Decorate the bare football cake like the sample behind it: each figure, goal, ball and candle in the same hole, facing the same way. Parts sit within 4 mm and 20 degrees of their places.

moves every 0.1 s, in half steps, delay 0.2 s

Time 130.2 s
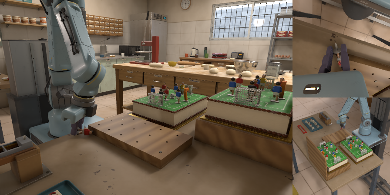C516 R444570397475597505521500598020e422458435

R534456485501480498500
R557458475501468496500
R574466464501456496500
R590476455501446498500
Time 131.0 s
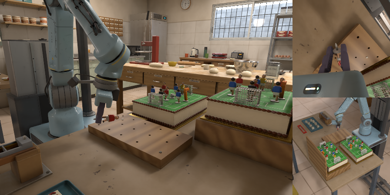C516 R469557385478597493469499595020e430461429

R587516458497448501500
R568522468497460501500
R545524477497474501500
R524524488497484501500
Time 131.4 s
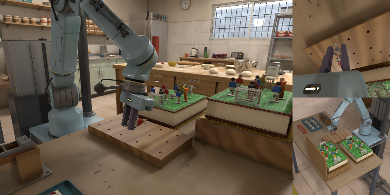C516 R489559376482597484433500574020e440467418

R510522495
R502516501
R500510500
hold
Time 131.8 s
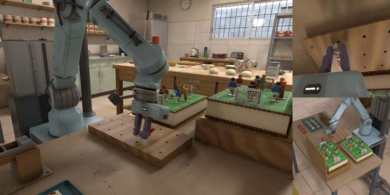C516 R494564373482597481426500568020e443470416

hold
hold
R497500501500500500510
R497500501500500500512
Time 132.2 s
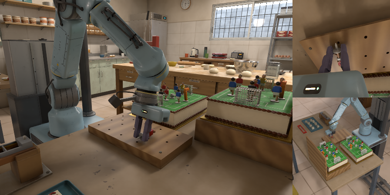C516 R494565373483597481426500568020e443470415

R496500505
R493500506
R496494505
R499486502
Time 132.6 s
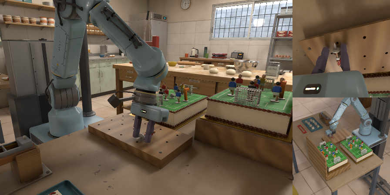C516 R493565374482597481426500568033e443469416

R503476503
R505466504
R510460508494500504500
R516460515488500510495
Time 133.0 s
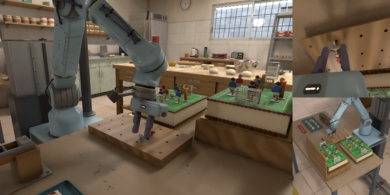C516 R493560375483597481426500568033e441468418

R526468523479500520500
R532478529472500528490
R538488536464500533500
R538496536461500534500
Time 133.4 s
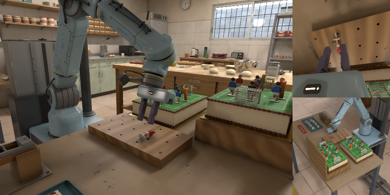C516 R499553379470590467426500568022e448468424

R532502527467500530500e567530520
R523506519474500524500e553528512
R510508508484500513500e533518508
R502508501493500506497
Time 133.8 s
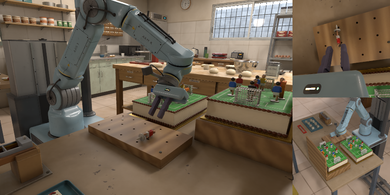C516 R505553386452570448426500568022e462474429

R497506497499500504497
hold
hold
hold
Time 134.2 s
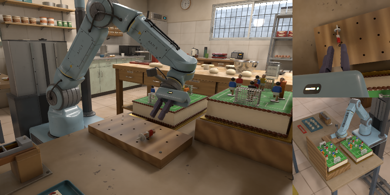C516 R505554386450567446427500568019e464475429

hold
R497508497494502504500
R493516491490502509500
R488530482489504511500
R479536477488504508500
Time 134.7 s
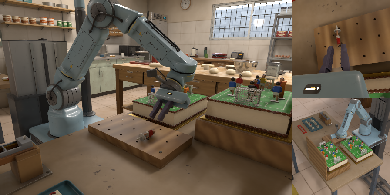C516 R505556385447563444427500568019e466477429

R479536477493502506500
R484528481
R489518485
R495508492500500500493
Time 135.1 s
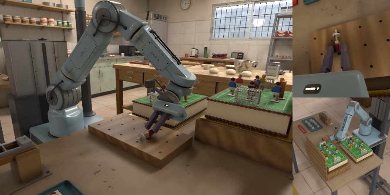C516 R501563380443558442428500570019e470480426

R500504494
R507502492500500500482
R507500494
hold
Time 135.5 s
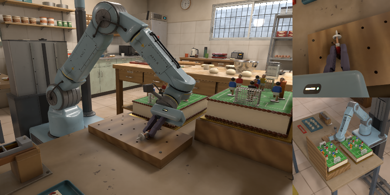C516 R500564378443558442429500570010e470481425

hold
hold
R500494500
R500486500
R500474500
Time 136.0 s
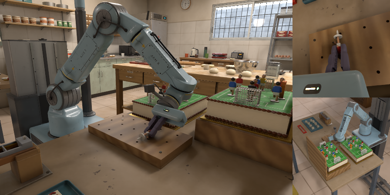C516 R501564378443558442428500570009e470481425

R501462503
R502440507
R506420511
R509404516
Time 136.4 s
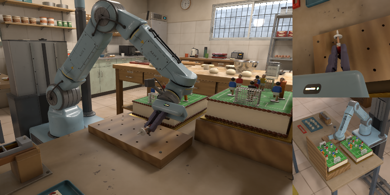C516 R501557378443558442428500570009e467477428

R513392522498500499500
R515386527498502495500e471472532
R519388533495504490500e471476530
R525396542495508479500
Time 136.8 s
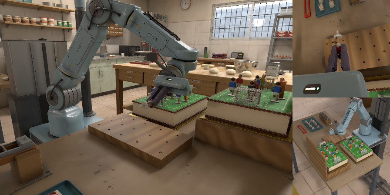C516 R503535382444558441428501570009e460471436

R532404551493512467500
R535420554491518456500
R537434555490522447500
R536448557492524443500
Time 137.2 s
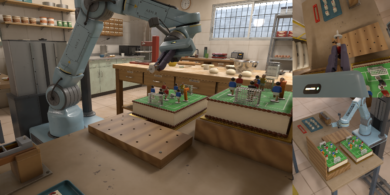C516 R509513392452566442436518574009e455466442

R539460560494526442500
R540472558497528441500
R540482558499530442500
R540492558501530442500
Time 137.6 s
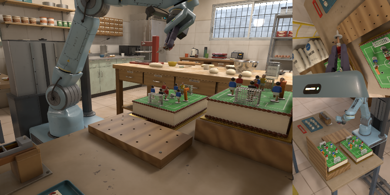C516 R517503403470578445460542581009e452464445

R542500559503530441500
R539508560507532443500
R539516560511532444500
R540526558513532443500
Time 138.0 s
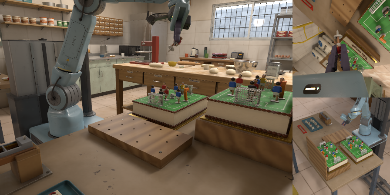C516 R527501418498586450506550586009e446462449

R539532560515532444500
R539540560518532447500
R539550560521530450500
R538564557518524458500
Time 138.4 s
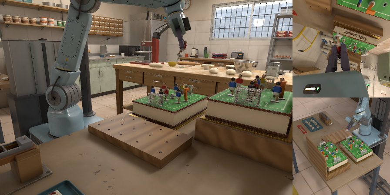C516 R534506429520587455540535585009e442460451

R538578557516520465500
R532592551511514476500
R525600542508508486500
R520594531
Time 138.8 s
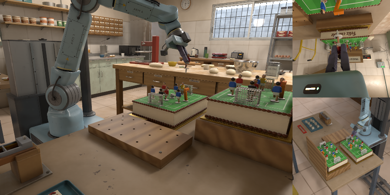C516 R544522443541583461564505577009e445461453

R514576520
R506552511
R502528505
R500512500
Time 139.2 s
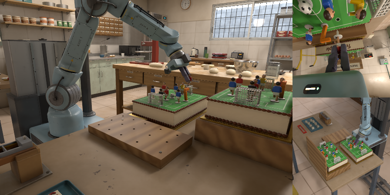C516 R548541449543582462566500575009e453464455

hold
hold
hold
hold
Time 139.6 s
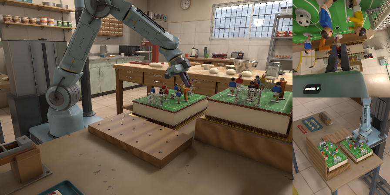C516 R548543450543582462566500575009e454465455

R500500500
R501504498502504501500
R503508499501506503500
R505508498501506503500
R503508499499504502500
R500510500
R500510500
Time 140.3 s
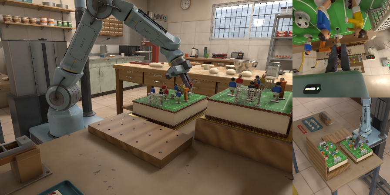C516 R548545449541583461569501573009e456466455

R500510500e505504491
R500512500e505504491
R500512500
R500512500
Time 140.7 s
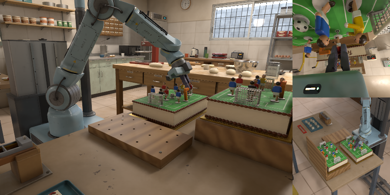C516 R548547449540582460569501573009e457466454

R500510500
R500510500
R500510500
hold
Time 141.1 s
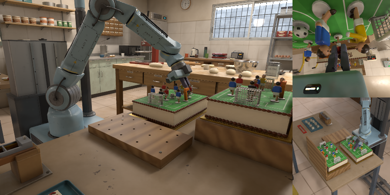C516 R548549449540583460569501573009e458467454

R500504500
hold
hold
hold
R502502501502500501510
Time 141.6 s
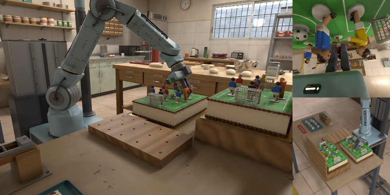C516 R548550449540582460569501573009e459467454

R501502503
R504502506500500500500
R504500506
R502494507
R495486507
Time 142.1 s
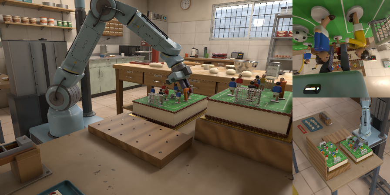C516 R549551450540583461569501573019e459467454

R489474513
R482464512
R477454504
R473452487500500500505
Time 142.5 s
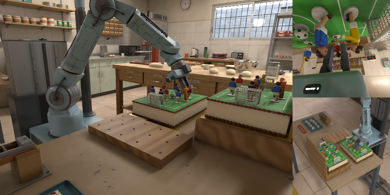C516 R547547452540583461569501573019e456466455

R467454464
R465456441500500500514
R461464423
R458474413500500500524
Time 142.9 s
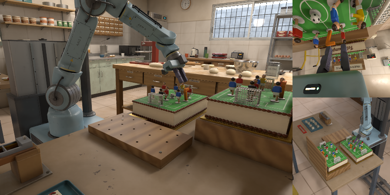C516 R541536447540583461569501573026e445461454

R455482405
R454488407500500500524
R458492413
R466492427499500502510
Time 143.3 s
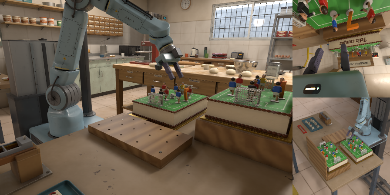C516 R532531428541583461569501573057e434458451

R476494446
R484496468
R492498486
R498500495
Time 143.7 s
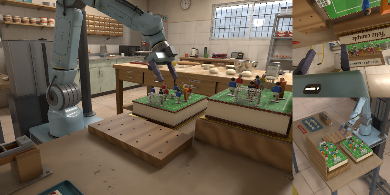C516 R525530414540583461568501573072e430457450

hold
hold
hold
hold
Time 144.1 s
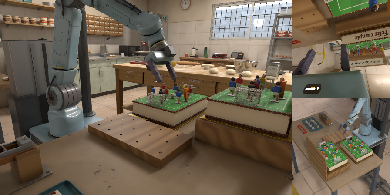C516 R524530413540583461569501573072e430457450

hold
hold
hold
hold
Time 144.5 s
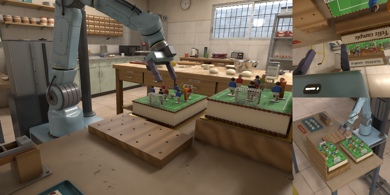C516 R524530413540583461569501573072e430457450

hold
hold
hold
hold
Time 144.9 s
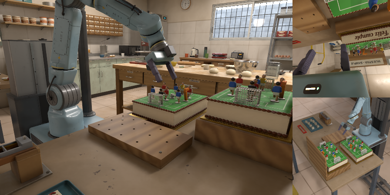C516 R524530413540583461569501573072e430457450

done
